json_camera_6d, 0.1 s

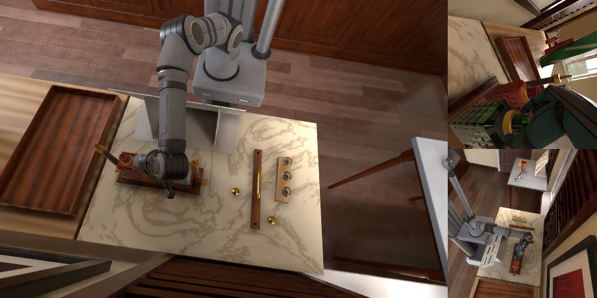R -226 42 656, -2 2 100, -99 -13 -1, 21, tips 13 16 105, 13 60 105, 6 38 52. Base. Camera 802, 8 -39 -92
{"arm": {"position": [-0.226, 0.042, 0.656], "rotation": [-0.134, 0.991, -0.025, -0.991, -0.134, -0.013], "gripper": 0.021, "thumb": [0.013, 0.016, 0.105], "index": [0.013, 0.060, 0.105], "middle": [0.006, 0.038, 0.052]}, "base": [0.000, 0.000, 0.000]}

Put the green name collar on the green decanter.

{"arm": {"position": [-0.227, 0.044, 0.662], "rotation": [-0.134, 0.991, -0.026, -0.991, -0.135, -0.012], "gripper": 0.005, "thumb": [0.014, 0.032, 0.102], "index": [0.014, 0.046, 0.102], "middle": [0.006, 0.038, 0.052]}, "base": [0.000, 0.000, 0.000]}
